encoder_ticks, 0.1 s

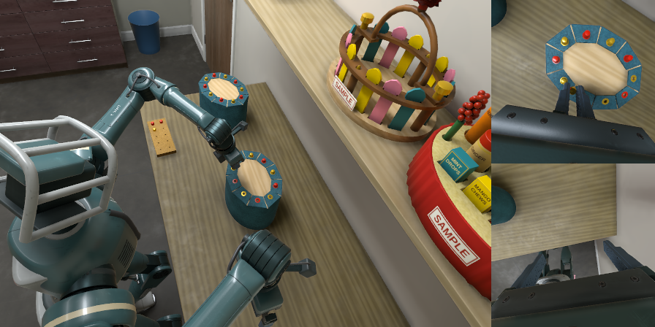R joints -14 140 38 92 -41 100 -151, 385 -288 413, 0 0 -100, 0 -100 0, 110. L joints 117 40 -107 103 -89 82 -105, 509 183 222, 32 8 -94, 24 -97 0, 13. Torso joints 345. Base. Camera 263 -437 1080, 26 56 -79, 94 -33 7
1891,3637,2477,3090,1584,3187,335,110,3379,2504,835,3222,1040,2980,857,13,345,0,0,2048

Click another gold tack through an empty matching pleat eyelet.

1891,3637,2477,3090,1584,3187,335,110,3347,2407,854,3124,1041,2961,820,0,345,0,0,2048
